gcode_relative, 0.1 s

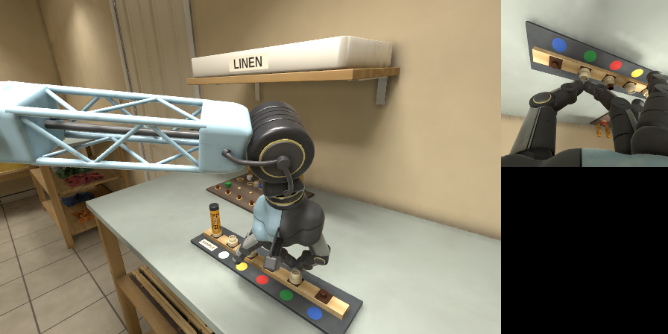R 629 -170 76, 29 19 -94, -55 84 0, 0, tips 0 -12 175, 30 112 167, 0 7 178, -30 108 170. Camera 358 -481 416, 48 81 -33, 85 -52 -5

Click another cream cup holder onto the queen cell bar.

G91 G1 X0.2 Y-0.2 Z-3.9
M100 (index) 0.0 0.9 -0.4
